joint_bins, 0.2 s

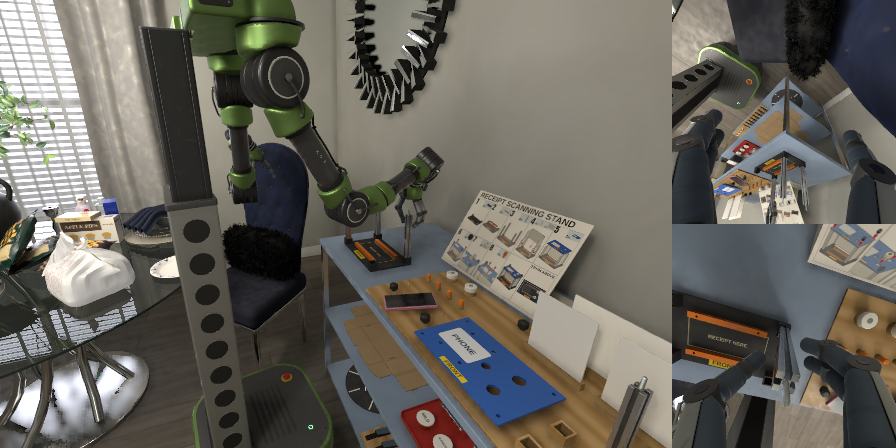R joints -7 25 86 42 -108 98, 599 -85 175, 5 -1 -100, 23 -97 2, 39, tips 0 -29 145, 12 28 146, -12 28 147. L joints 81 9 123 45 -109 159, 242 562 253, 16 -29 -94, 88 48 0, 126, tips 0 75 145, 12 -74 147, -12 -74 147. Torso joints 691. Base. Camera -157 -971 582, 43 84 -34, 89 -46 -2

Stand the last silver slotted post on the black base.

128 131 134 130 121 135 79 128 128 128 128 128 128 128 128 128 128 128 128 128 128 128 255 128 128 128 128 128 128 128 128 128 128 128 128 128
